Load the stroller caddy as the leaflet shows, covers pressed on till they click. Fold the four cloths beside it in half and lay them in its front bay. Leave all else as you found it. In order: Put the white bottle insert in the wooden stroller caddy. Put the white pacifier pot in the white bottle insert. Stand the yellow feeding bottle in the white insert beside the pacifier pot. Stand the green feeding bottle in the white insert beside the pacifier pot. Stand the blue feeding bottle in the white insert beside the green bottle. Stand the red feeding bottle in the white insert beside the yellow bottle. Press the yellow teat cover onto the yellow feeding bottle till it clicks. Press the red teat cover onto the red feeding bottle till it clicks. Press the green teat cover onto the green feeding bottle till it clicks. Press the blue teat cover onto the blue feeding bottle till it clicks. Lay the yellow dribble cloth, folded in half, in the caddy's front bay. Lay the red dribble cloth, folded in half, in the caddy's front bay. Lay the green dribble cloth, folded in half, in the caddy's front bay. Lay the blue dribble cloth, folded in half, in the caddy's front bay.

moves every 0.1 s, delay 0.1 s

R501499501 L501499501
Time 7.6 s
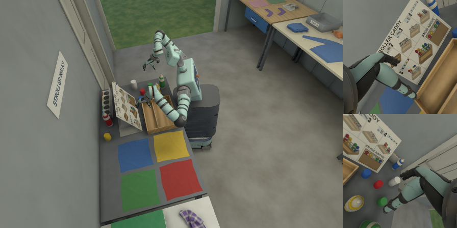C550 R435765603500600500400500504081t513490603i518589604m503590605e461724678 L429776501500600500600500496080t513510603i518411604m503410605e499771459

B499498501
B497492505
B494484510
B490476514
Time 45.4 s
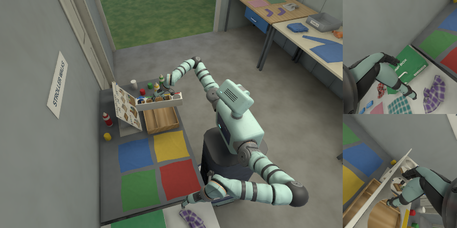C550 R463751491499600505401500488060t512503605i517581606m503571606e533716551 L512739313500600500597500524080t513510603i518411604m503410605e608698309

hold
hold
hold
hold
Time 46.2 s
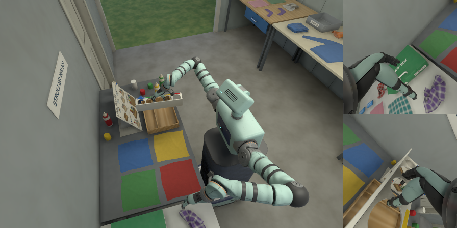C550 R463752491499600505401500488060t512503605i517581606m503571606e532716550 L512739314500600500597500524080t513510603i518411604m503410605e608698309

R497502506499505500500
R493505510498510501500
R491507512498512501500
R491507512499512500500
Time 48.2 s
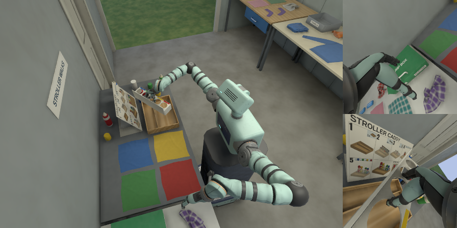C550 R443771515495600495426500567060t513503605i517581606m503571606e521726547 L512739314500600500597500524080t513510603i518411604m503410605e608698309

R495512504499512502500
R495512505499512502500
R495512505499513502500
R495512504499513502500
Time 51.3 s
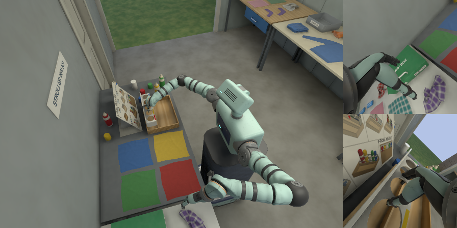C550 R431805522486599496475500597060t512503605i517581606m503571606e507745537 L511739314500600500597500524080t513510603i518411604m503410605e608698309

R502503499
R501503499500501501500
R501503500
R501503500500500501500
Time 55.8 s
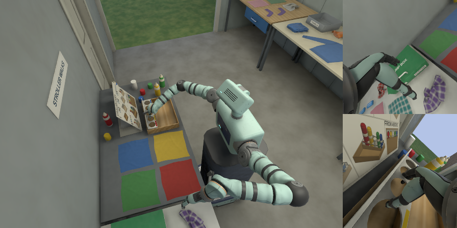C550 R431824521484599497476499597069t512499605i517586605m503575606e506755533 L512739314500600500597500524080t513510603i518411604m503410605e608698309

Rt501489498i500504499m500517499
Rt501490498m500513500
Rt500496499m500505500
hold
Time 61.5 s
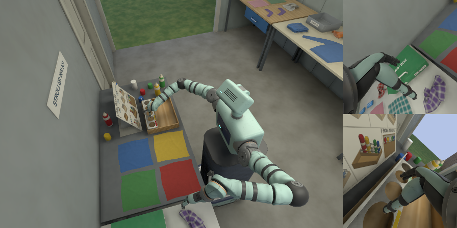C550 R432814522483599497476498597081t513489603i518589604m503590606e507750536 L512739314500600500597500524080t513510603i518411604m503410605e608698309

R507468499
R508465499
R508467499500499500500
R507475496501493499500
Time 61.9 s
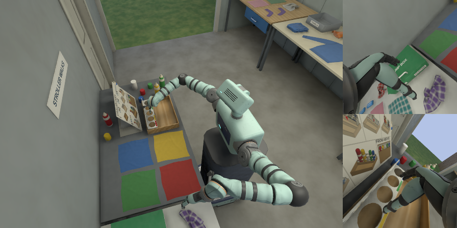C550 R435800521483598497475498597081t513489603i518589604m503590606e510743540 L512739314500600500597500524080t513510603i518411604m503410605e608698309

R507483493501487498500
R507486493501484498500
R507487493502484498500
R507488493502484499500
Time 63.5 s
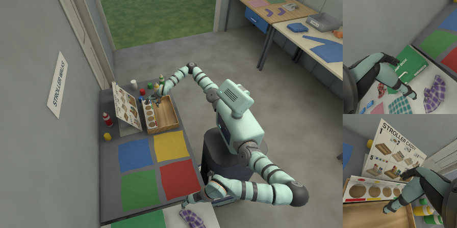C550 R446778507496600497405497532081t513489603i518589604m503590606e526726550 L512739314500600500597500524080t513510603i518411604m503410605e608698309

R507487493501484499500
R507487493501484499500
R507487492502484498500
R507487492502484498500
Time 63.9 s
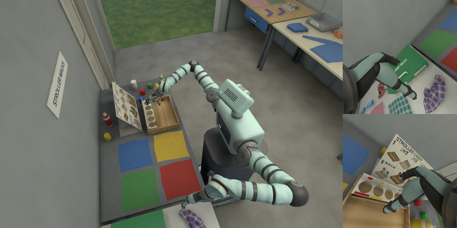C550 R449774504498600499401498511081t513489603i518589604m503590606e529723551 L512739314500600500597500524080t513510603i518411604m503410605e608698309

R507488493501485499500
R504492496500491500500
R502496499500497500500
hold
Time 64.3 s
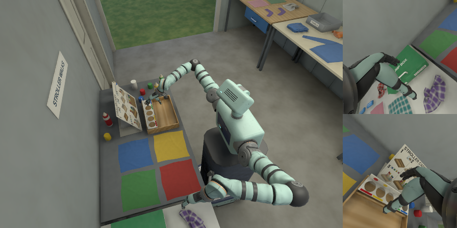C550 R450770501499600500400499493081t513489603i518589604m503590606e531721551 L512739314500600500597500524080t513510603i518411604m503410605e608698309

hold
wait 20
B500499500
B500494500
B500486500
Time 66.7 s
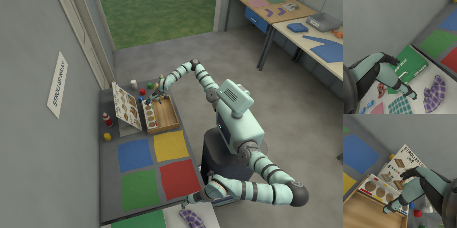C550 R450770501499600500400499493081t513489603i518589604m503590606e531721552 L512739314500600500597500524080t513510603i518411604m503410605e607698310

B501478500
B501469500
B501461500
B501454500
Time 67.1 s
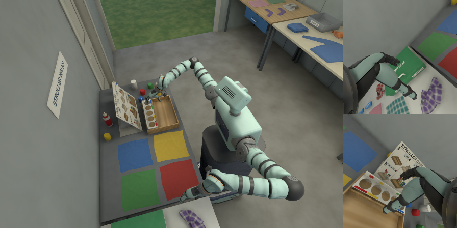C550 R447770512499600500400499493081t513489603i518589604m503590606e527721565 L509739325500600500597500524080t513510603i518411604m503410605e604698323

B502448499
B502443499
B502439500
B502435500
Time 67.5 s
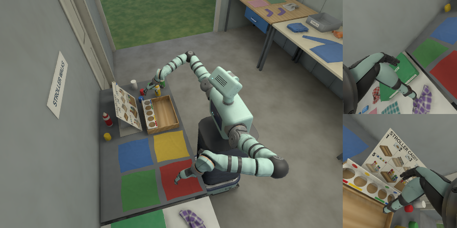C550 R442770532499600500400499493081t513489603i518589604m503590606e522721582 L503739345500600500597500523080t513510603i518411604m503410605e599698340

B502433500
B502432500
B502432499
B501433499
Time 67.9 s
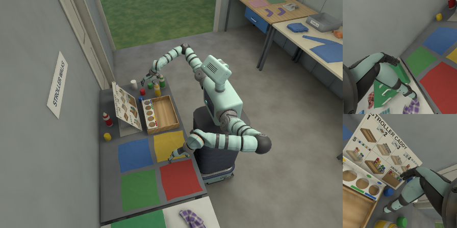C550 R433770565499600500400500493081t513489603i518589604m503590606e513721618 L494739378500600500597500523080t513510603i518411604m503410605e589698376

B501435500
B502439500
B502444500
B502449500
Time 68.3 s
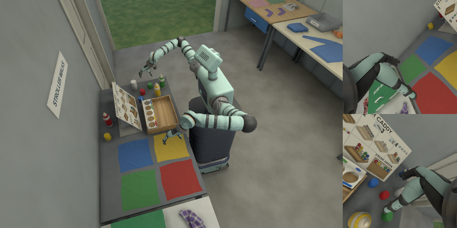C550 R426770593499600500400499493081t513489603i518589604m503590606e505721645 L486738406500600500597500523080t513510603i518411604m503410605e581698402

B501455500
B501462500
B501470500
B501479499
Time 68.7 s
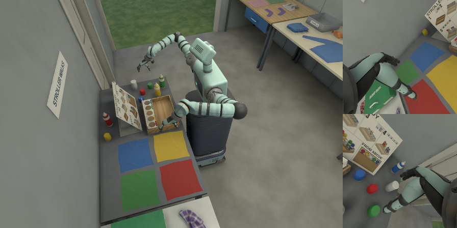C550 R420770611500600500400500493081t513489603i518589604m503590606e501721662 L481738424500600500597500523080t513510603i518411604m503410605e577698419

B500487499
hold
hold
hold
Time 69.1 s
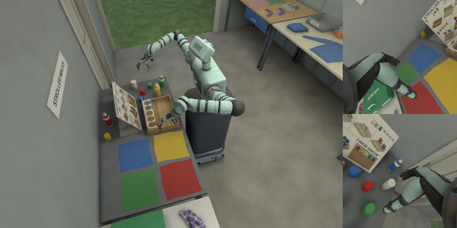C550 R419770615499600500400499493081t513489603i518589604m503590606e500721665 L480739427500600500597500523080t513510603i518411604m503410605e576698422

hold
hold
hold
hold
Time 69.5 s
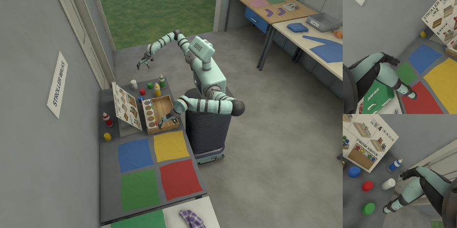C550 R419770615499600500400499493081t513489603i518589604m503590606e500721665 L480739427500600500597500523080t513510603i518411604m503410605e576698422

hold
hold
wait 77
R489509504500494500500
R477520506500488500500
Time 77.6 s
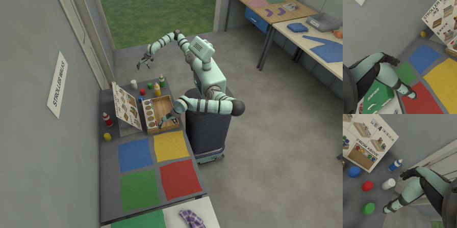C550 R419770615499600500400499492081t513489603i518589604m503590606e499723665 L480739427500600500597500523080t513510603i518411604m503410605e576698422

R472524507500487500500
R472523507499487500500
R473523507499486500500
R473522507500486501500
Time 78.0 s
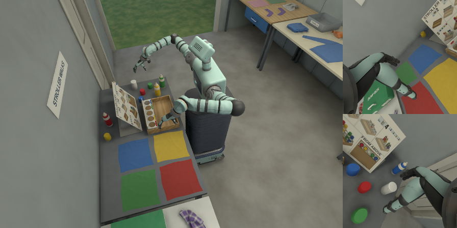C550 R408779618501600500403501474081t513489603i518589604m503590606e493730663 L480739427500600500597500523080t513510603i518411604m503410605e576698422

R472522507500487501500
R472523507500487501500
R472523507500486501500
R474522506500487501500
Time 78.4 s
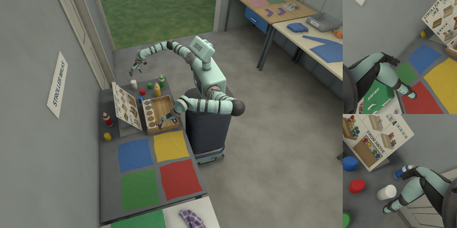C550 R394791621501600500412501452081t513489603i518589604m503590606e481745655 L480739427500600500597500523080t513510603i518411604m503410605e576698422

R483522504500493501500
R492523502
R496523502
R496523502
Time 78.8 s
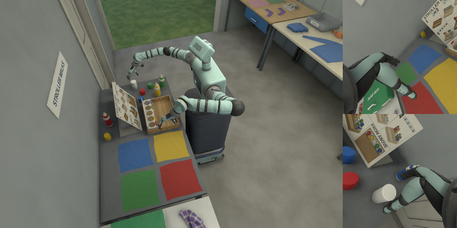C550 R388800622501600499417500444081t513489603i518589604m503590606e477751650 L480739427500600500597500523080t513510603i518411604m503410605e576698422

R495523502
R496523501
R496523501
R496521502
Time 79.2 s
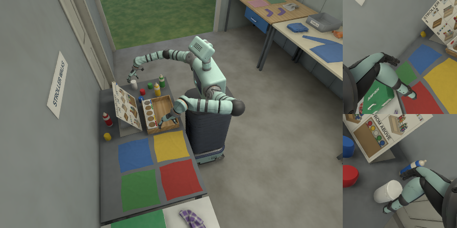C550 R386812622500600499417500444081t513489603i518589604m503590606e474758645 L480739427500600500597500523080t513510603i518411604m503410605e576698422

R498513502
hold
hold
hold
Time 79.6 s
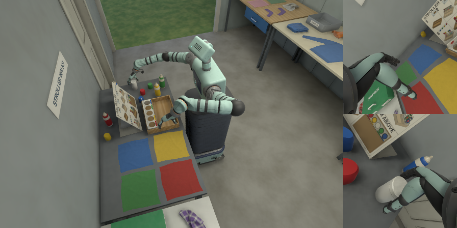C550 R385817622500600500417500444081t513489603i518589604m503590606e474760643 L480739427500600500597500523080t513510603i518411604m503410605e576698422

hold
hold
R499500502
R499500503
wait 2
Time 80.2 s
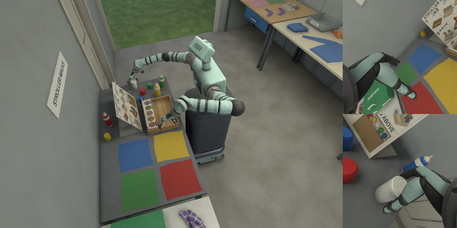C550 R384817623500600500417500444081t513489603i518589604m503590606e473761643 L480739427500600500597500523080t513510603i518411604m503410605e576698422

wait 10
Rt500509502i500493502m500497500
Rt500511502i500491502m500495500
Ri500492501
Rt500506500i500495500m500496500
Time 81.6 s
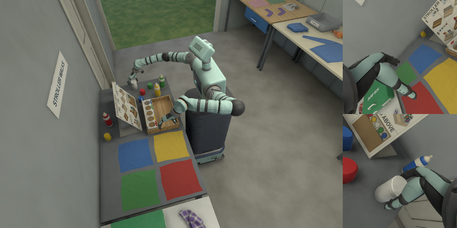C550 R384817623500600500417500444074t513497605i517582606m503587606e473761643 L480739427500600500597500523080t513510603i518411604m503410605e576698422

Rt500504500i500497500m500496500
Rt500504500i500496500m500496500
Rt500505500i500496500m500496500
Rt500505500i500496500m500496500
Rt500504500i500496500m500496500
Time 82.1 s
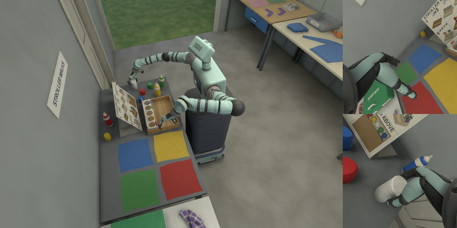C550 R384817623500600500417500444061t513504605i517575606m503581605e473761643 L480739427500600500597500523080t513510603i518411604m503410605e576698422

Rt500504500i500496500m500495500
Rt500504500i500496500m500495500
Rt500504500i500496500m500495500
Rt500499500i500501500m500495500
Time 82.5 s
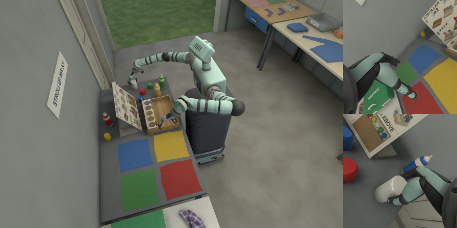C550 R384817623500600500417500444053t513508605i517572606m503575605e473761643 L480739427500600500597500523080t513510603i518411604m503410605e576698422

Rm500495500
Rm500495500
Rm500495500
Ri500501500m500495500
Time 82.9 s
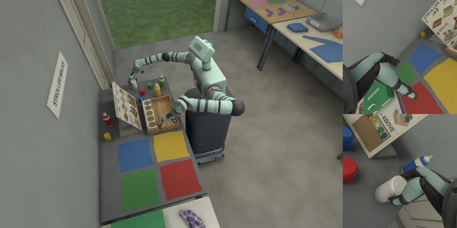C550 R384817623500600500417500444051t513507605i517573606m503570606e473761643 L480739427500600500597500523080t513510603i518411604m503410605e576698422

Rt500505500i500498500m500498500
Rt500517499i500491500m500496499
Rt501527496i500484499m500493498
Rt501527494i500484498m500490497
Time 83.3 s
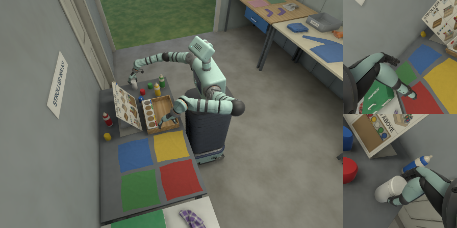C550 R384817623500600500417500444047t513510605i517571606m503569606e473761643 L480739427500600500597500523080t513510603i518411604m503410605e576698422

Rt502527494i500482497m501488497
Rm501487497
Rt502527494i499482497
hold
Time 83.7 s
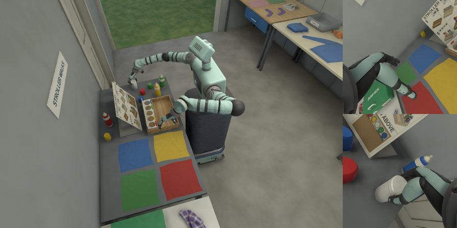C550 R384817623500600500417500444046t513510605i518570605m504568605e473761643 L480739427500600500597500523080t513510603i518411604m503410605e576698422

hold
hold
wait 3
R500485501
R500470501
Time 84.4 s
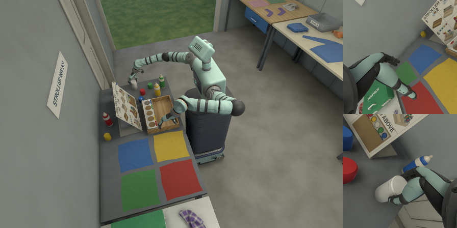C550 R384817623500600500417500444046t513510605i518570605m504568605e473761643 L480739427500600500597500523080t513510603i518411604m503410605e576698422

R501466501
R502467500500499500500
R509473490500496500500e503483509
R516480478500493500500e507485511
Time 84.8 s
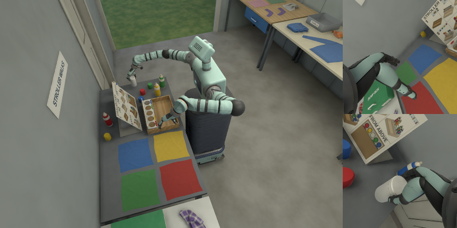C550 R385802622500600500418500443046t513510605i518570605m504568605e475752648 L480739427500600500597500523080t513510603i518411604m503410605e576698422

R519482473499491500500
R520483473499491499500
R519483473500491499500
R519483473500491500500
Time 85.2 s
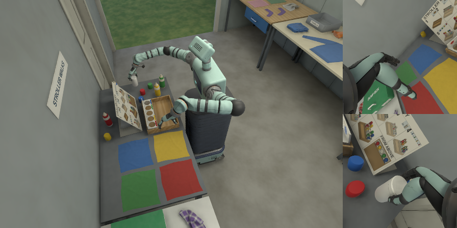C550 R393795609500600501425500433046t513510605i518570605m504568605e477748651 L480739427500600500597500523080t513510603i518411604m503410605e576698422

R520483473499491500500
R520484473499491499500
R519490470499490499500
R518496467499490500500
